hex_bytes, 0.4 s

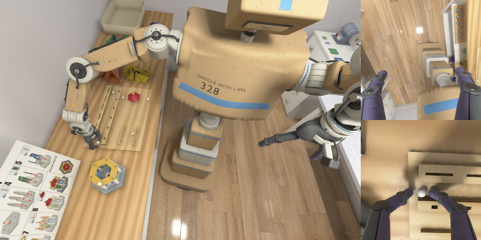R -390 946 376, 0 100 0, 6 0 100, 29, tips 0 -23 146, 0 23 147. L 347 439 169, 0 100 0, -97 0 23, 126, tips 0 75 146, 0 -74 147. Base. Camera 972, 7 86 50, 100 -8 0

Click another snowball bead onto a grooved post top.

7F981380B800800800D9E80084A7FD8007B47FF800800800800800800000800800800800800800800800800
